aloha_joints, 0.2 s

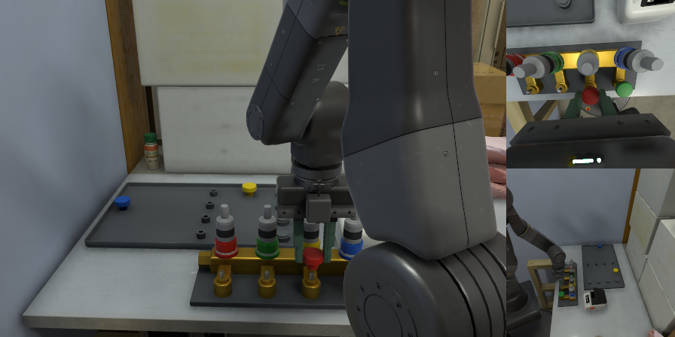R joints -8 22 124 0 34 28, 339 -25 837, 0 0 -100, -34 -94 0, 31. Torso joints 390. Base. Camera -186 249 1228, 87 -30 -39, -33 -94 -1
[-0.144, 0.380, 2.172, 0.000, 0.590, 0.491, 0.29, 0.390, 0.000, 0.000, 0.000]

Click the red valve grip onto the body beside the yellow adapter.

[-0.142, 0.384, 2.175, 0.002, 0.583, 0.488, 0.20, 0.390, 0.000, 0.000, 0.000]
